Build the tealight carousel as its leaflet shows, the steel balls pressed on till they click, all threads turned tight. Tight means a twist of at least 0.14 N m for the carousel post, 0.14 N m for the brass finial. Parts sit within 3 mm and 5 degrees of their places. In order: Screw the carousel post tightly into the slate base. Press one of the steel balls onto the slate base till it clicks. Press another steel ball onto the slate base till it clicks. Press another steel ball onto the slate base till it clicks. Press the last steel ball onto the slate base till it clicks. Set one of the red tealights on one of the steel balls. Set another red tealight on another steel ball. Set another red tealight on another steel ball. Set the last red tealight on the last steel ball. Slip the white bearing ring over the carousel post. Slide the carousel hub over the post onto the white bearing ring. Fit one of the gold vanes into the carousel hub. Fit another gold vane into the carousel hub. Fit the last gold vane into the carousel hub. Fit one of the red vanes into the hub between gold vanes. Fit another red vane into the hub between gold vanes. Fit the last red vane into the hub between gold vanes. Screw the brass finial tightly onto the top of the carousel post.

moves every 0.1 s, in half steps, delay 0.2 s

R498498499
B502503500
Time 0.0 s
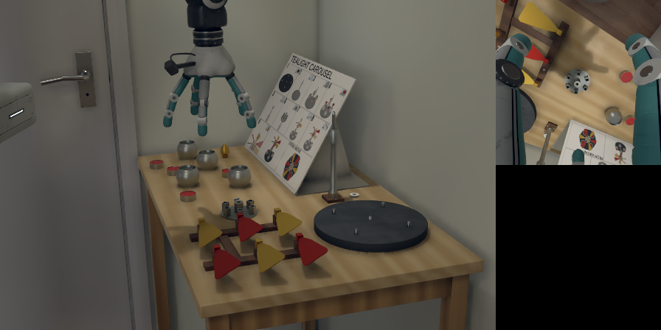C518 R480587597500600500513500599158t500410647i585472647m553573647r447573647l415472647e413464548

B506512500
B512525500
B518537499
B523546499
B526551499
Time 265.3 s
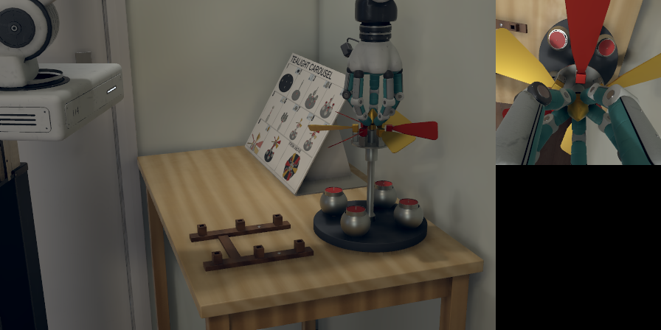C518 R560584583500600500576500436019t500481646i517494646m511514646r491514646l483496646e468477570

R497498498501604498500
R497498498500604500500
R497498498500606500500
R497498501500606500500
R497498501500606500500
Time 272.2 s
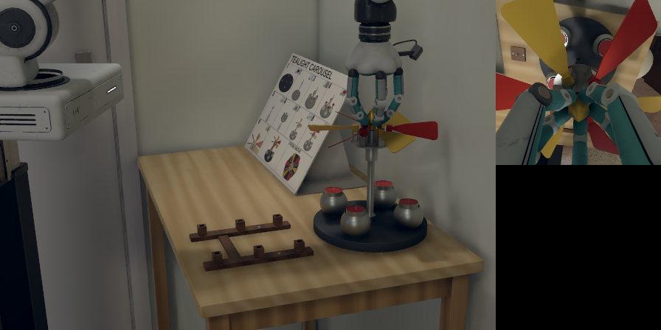C518 R559585583500600500444500417020t500482646i516491646m513513646r491515646l483498646e468477570

hold
Rt500506497i492510495m489495495r503491496l511499495
R497498498500500500500t500502499i498503499m497499499r500497499l503500499
R497498498500498500500t500499500i500500499m501500500r499500500l500501500
Ri501500500r499500500l499500500
R497498498500498500500t500499500m500501500r499501500
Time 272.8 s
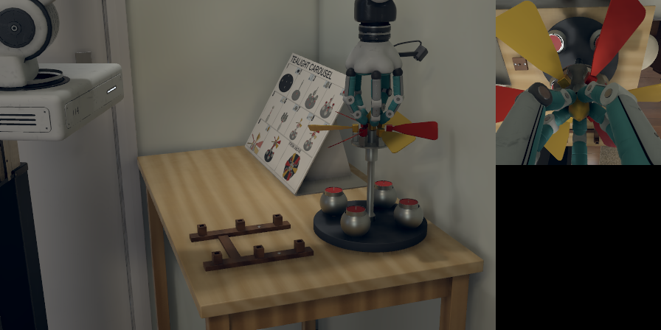C518 R559585584500600500438500421021t500482646i516490647m513514646r491516646l483496646e468477570

R497494498i501501500m500501500l499499500
R497476498500498500500t500497499i503500499m502503499r498503499l497499499
R495454497t500492500i509500500m503506500r495505500l492497500
R485442497t500489500i512500500m504510500r493508501l489496500
R472442495t500488501i513500501m505511501r492510501l488495501
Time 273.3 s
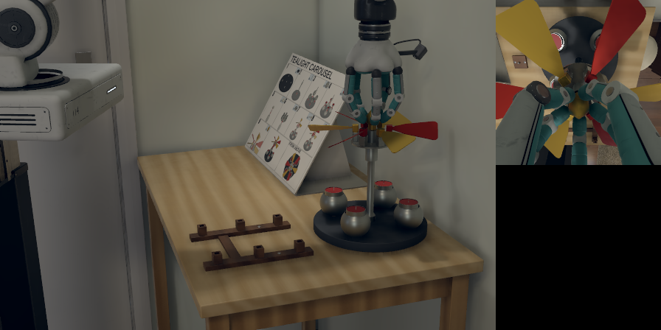C518 R559581583500600500440500420026t500479646i519489646m515515646r489518646l481495646e467475570

R441454494t500489500i512499500m506511500r492510500l488495500
R414468492t500489500i511498500m507511500r492510500l489495500
R398480493500500500500t500491500i509498500m505509500r493508500l490496500
R396486492i506498500
R399484492
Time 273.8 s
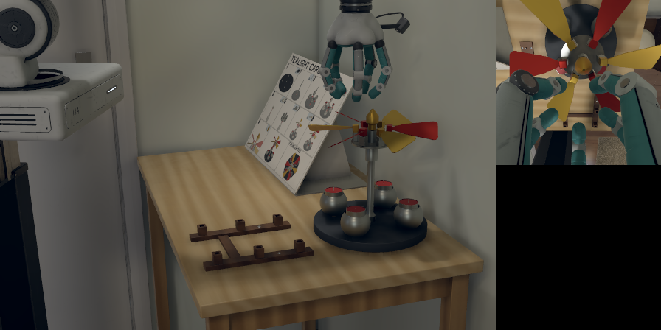C518 R545570582500600500440500420061t500461646i536488647m523531646r478531646l464489646e451461568

R406480489m501501500
R426484488
R447490488
R473494494
hold
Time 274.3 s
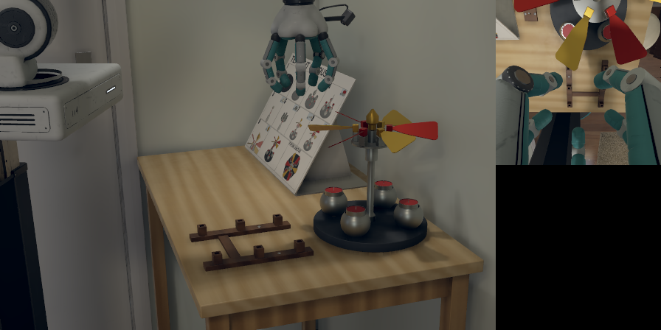C518 R521566580501600500440501420070t500457647i541487647m525535647r475535646l459487647e433451566

R498498499
hold
hold
hold
hold
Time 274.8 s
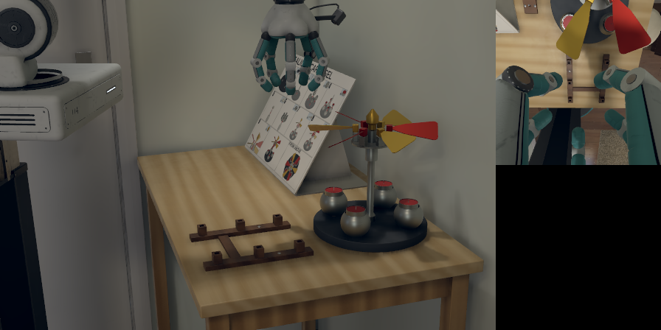C518 R519566580500600500440500420070t500457647i541487647m525535647r475535646l459487647e433451566

hold
hold
hold
hold
hold
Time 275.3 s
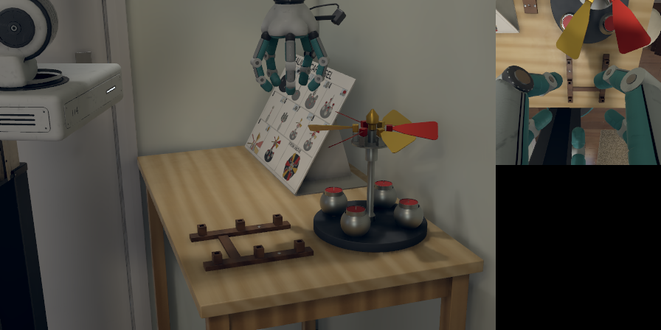C518 R519566580500600500440500420070t500457647i541487647m525535647r475535646l459487647e433451566

hold
hold
hold
hold
hold
